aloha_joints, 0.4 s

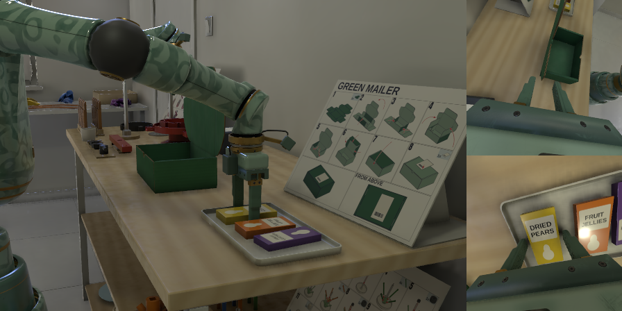R joints 87 50 -101 76 111 -81 49, 543 -370 22, 0 0 -100, 1 -100 0, 70. L joints 85 46 -69 76 142 -95 -31, 574 203 219, 1 -65 -76, -100 -4 2, 35. Torso joints 305. Base. Camera 150 -1299 332, 36 91 -19, 93 -37 0
[1.484, 0.798, -1.196, 1.334, 2.476, -1.657, -0.545, 0.32, 1.518, 0.880, -1.761, 1.323, 1.934, -1.421, 0.863, 0.64, 0.305, 0.000, 0.000, 0.000]

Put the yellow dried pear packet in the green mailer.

[1.484, 0.798, -1.196, 1.334, 2.476, -1.657, -0.545, 0.32, 1.517, 0.879, -1.760, 1.322, 1.931, -1.418, 0.862, 0.28, 0.305, 0.000, 0.000, 0.000]
